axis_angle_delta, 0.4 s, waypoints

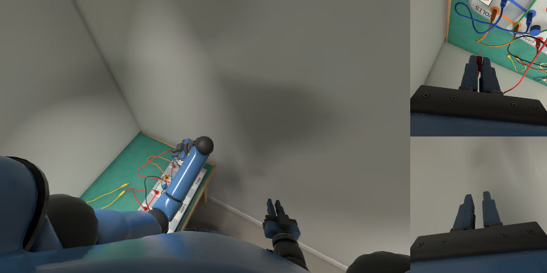R 283 -216 274, 87 0 -49, 0 100 0, 18. L 469 213 208, 16 65 -75, -99 6 -16, 10. Base. Camera 101 11 919, 57 9 -82, 16 -99 0

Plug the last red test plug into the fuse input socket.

right position: 0.0 0.0 0.0
left position: -1.1 -8.2 -6.6; rotation: 0.46 0.49 -0.74 16.7; gripper: 0.0
base: 0.0 0.0 0.0
